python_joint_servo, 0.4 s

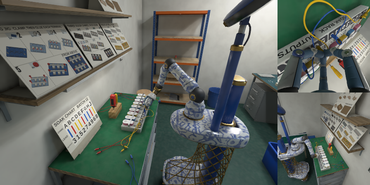R joints 40 54 -12 101 69 62 -149, 482 -217 76, 48 55 -69, 49 49 72, 0, tips 0 -8 131, 8 3 135, -8 3 135. Torso joints 589. Base. Camera 251 1033 837, 21 -88 -43, -97 -23 0
arm.servo_j([0.702, 0.939, -0.211, 1.758, 1.204, 1.086, -2.598])
arm.gripper.move(0.000)
arm.move_thumb(0.000, -0.008, 0.131)
arm.move_index(0.008, 0.003, 0.135)
arm.move_middle(-0.008, 0.003, 0.135)
torso.move(0.589)
base.move(0.000, 0.000, 0.000)

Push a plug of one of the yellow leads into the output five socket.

arm.servo_j([0.704, 0.959, -0.207, 1.752, 1.210, 1.074, -2.609])
arm.move_thumb(0.000, -0.005, 0.129)
arm.move_index(-0.006, -0.004, 0.124)
arm.move_middle(0.006, -0.003, 0.124)
